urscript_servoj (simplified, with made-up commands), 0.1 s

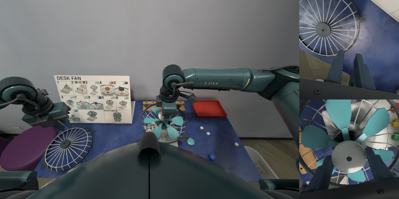R joints 84 31 -90 117 -95 89 -3, 365 -71 994, -1 0 -100, -100 1 1, 57. L joints 96 90 -104 130 -95 85 -120, 309 360 991, -1 1 -100, 33 -95 -1, 19. Torso joints 461. Base. Head 0 48. Camera 108 0 1387, 67 0 -74, 0 -100 0
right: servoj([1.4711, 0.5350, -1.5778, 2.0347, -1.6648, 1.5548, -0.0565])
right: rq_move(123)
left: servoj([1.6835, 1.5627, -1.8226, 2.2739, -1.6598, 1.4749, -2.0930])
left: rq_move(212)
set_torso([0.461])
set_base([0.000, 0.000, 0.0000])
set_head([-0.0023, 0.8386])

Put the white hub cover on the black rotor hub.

right: servoj([1.4663, 0.5348, -1.5816, 2.0331, -1.6709, 1.5511, -0.0576])
right: rq_move(146)
set_base([0.000, 0.000, 0.0002])
